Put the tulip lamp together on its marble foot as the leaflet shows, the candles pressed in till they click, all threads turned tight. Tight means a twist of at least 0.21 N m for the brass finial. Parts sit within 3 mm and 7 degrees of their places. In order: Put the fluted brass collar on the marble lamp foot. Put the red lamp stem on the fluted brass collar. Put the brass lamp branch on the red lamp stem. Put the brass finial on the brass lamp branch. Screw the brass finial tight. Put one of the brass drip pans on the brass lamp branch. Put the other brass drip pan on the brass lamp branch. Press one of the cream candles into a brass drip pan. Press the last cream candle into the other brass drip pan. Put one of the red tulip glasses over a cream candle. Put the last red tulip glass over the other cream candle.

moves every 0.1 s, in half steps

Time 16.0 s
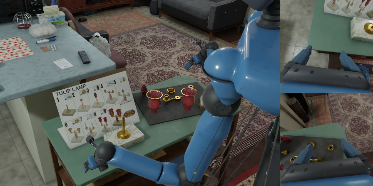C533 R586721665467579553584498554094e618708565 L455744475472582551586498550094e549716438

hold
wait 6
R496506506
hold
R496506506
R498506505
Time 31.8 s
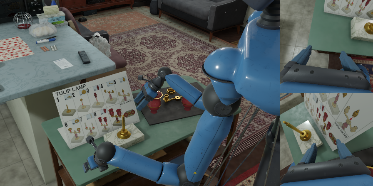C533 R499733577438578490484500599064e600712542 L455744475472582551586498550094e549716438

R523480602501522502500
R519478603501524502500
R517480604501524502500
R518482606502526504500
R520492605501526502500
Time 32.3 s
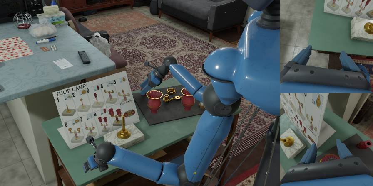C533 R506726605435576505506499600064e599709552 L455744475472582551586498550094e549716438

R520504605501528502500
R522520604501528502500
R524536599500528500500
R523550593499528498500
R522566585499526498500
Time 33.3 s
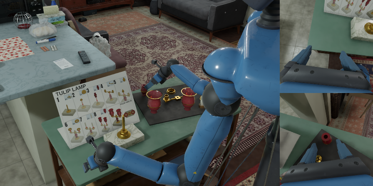C533 R516744644442576529545500589064e598704564 L455744475472582550586498550094e549716438

hold
hold
hold
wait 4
R497508503
hold
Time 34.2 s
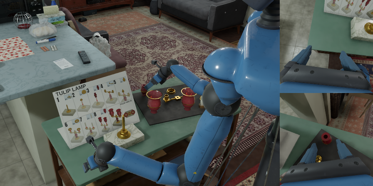C533 R516744644442576529545500589064e598704564 L455744475472582550586498550094e549716438

hold
hold
R491518509
R482534513
R474544516
R473548517
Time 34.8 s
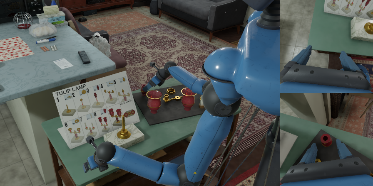C533 R513750645442576529545500589064e595702567 L455744475472582551586498550094e549716438

R473546517
R476542515
R480532514
R485526509
R490518507
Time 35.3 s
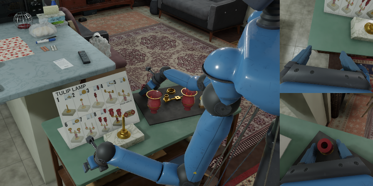C533 R507759648442576529545500589064e589696572 L455744475472582550586498550094e549716438

R496512506
R496508506
hold
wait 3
R498506505500500500460
R498506505500500500460
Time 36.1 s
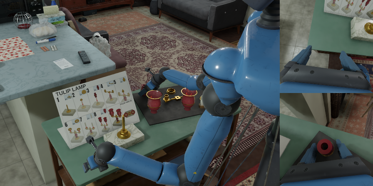C533 R507759649442576529545500589064e589695573 L455744475472582550586498550094e549716438

R498508505499500498460
hold
R497506503500500500460
R497506503500500500490
R497496503500500500490
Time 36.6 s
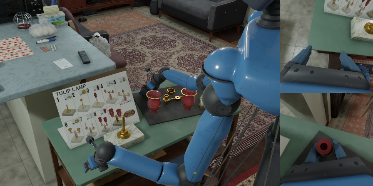C533 R507759648443577529546500589045e588695573 L455744475472582550586498550094e549716438

R499478503500498500490
R498462490500496500500
R494454468498494501500
R489448448498492501500
R488440437500488500500
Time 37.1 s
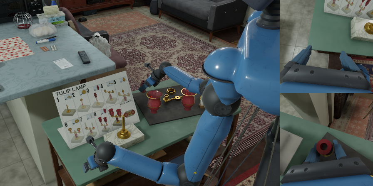C533 R506746639441577526541500591045e592700566 L455744475472582550586498550094e549716438

R487436429500486500500
R486436427500486500500
R486436427498486501500
R487436429498486501500
R487436429500486500500
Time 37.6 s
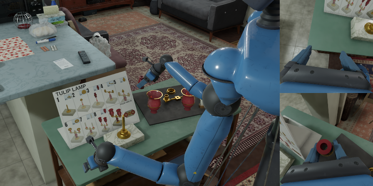C533 R502727619438576519529500596045e594706557 L455744475472582550586498550094e549716438

R485440425500486500500
R481444421498484501500
R478452415497480499500
R476464410499478498500
R472476407500476500500
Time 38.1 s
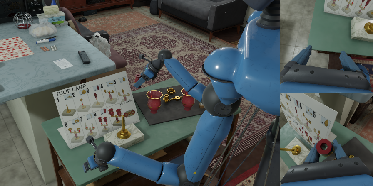C533 R497713595436577509512499599045e592707551 L455744475472582550586498550094e549716438

R471486403498474501500
R467494401498472501500
R465502401498470501500
R468506402498470501500
R468506402500472500500
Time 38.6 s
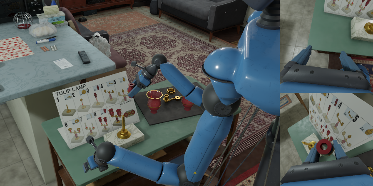C533 R488712567436576491486500599045e589708545 L455744475472582550586498550094e549716438

R468506402500472500500
R471506403498474501500
R472508405498474501500
R476512421500478500500
R485520443500484500500
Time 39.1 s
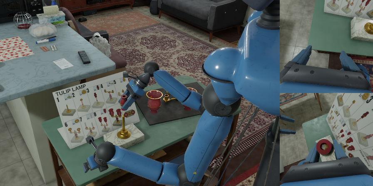C533 R480714542440577477464499593045e585707538 L455744475472582550586498550094e549716438

R492522468498490501500
R496516491
R499510503
hold
hold
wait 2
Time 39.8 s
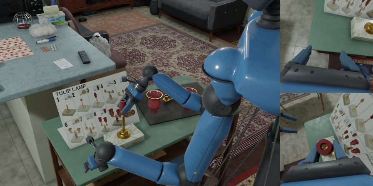C533 R480716539440576475461500592045e585707537 L455744475472582550586498550094e549716438

hold
hold
hold
R502500504
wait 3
R499516503501500497500
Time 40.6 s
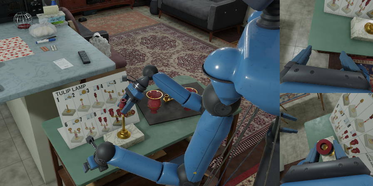C533 R480716540440576475461500592045e585707537 L455744475472582550586498550094e549716438

R499530503
R499536503
R499536503
R500540504
R502548504
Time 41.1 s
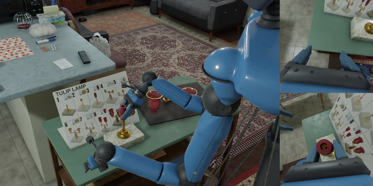C533 R480726539441577475461500592045e588708536 L455744475472582550586498550094e549716438

R500558504
R500566504
R500566504
R502560504
R502544504
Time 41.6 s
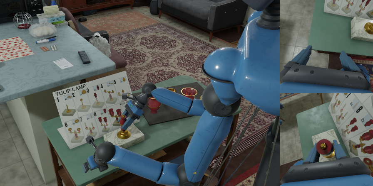C533 R480742539441577475461500592045e591710535 L455744475472582550586498550094e549716438

R502530504
hold
R500506504
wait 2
R500504504500500500514
hold
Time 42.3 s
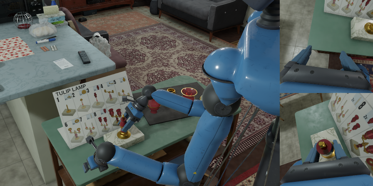C533 R480744539441577475461500592045e592710535 L455744475472582551586498550094e549716438

hold
hold
R501500502
R511486506
R523468511
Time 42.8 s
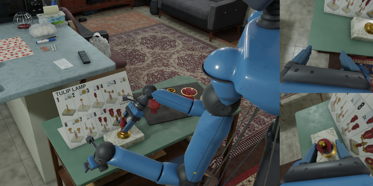C533 R481743540441577475461500592059e593711535 L455744475472582550586498550094e549716438

R530454517
R534448522
R538454531
R539464546501500497500
R541476569
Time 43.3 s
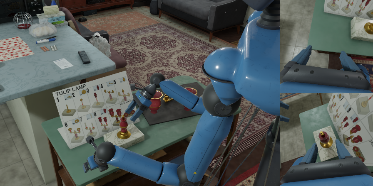C533 R491730547441577476461499592059e597712537 L455744475472582551586498550094e549716438

R543486588500498496500
R545492598
R546492600500500496500
R545494598
R544494599502500495500
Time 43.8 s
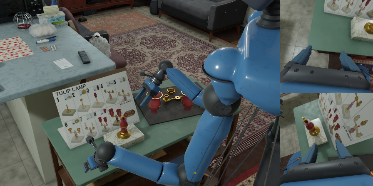C533 R504726572443579476461500592059e598711545 L455744475472582551586498550094e549716438

R544496599502500495500
R544498599502500495500
R544500601501502493500
R543502602503502492500
R543504602503500492500
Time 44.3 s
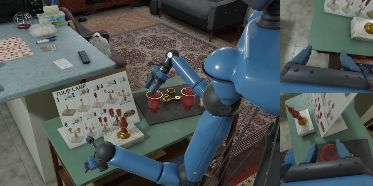C533 R517724599448582477461501592059e597706558 L455744475472582551586498550094e549716438

R545508598502500490500
R551516595504500489500
R559524589505500491500
R567536577505502491500
R573548568505502491500
